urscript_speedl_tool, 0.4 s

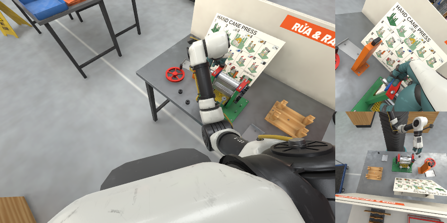R 205 499 520, 1 100 0, 51 0 86, 44, tips 15 18 124, 23 76 125, 6 76 125, -10 40 66, -21 40 59. Base. Camera 733, 0 87 48, 100 0 0

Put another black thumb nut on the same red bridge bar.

speedl(in_tool([0.032, -0.064, 0.044, 0.00, 0.00, -1.10]), a=5)
rq_move(139)
set_thumb([0.000, 0.000, 0.000])
set_index([0.000, 0.000, 0.000])
set_middle([0.000, 0.000, 0.000])
set_ring([0.000, 0.000, 0.000])
set_little([0.000, 0.000, 0.000])
set_base([0.000, 0.000, 0.000])
